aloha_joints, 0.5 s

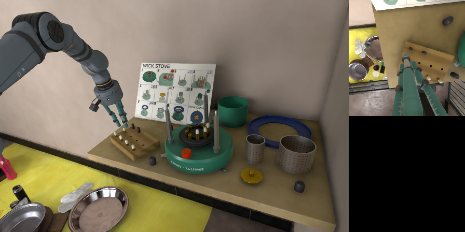R joints -25 8 61 69 -14 41 -28, 721 217 85, 24 4 -97, 59 -80 12, 28. Torso joints 813. Base. Camera 119 -401 523, 77 45 -46, 45 -89 -11
[-0.444, 0.144, 1.071, 1.209, -0.249, 0.718, -0.491, 0.22, 0.813, 0.000, 0.000, 0.000]

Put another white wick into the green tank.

[-0.437, 0.134, 1.149, 1.144, -0.254, 0.714, -0.482, 0.22, 0.813, 0.000, 0.000, 0.000]
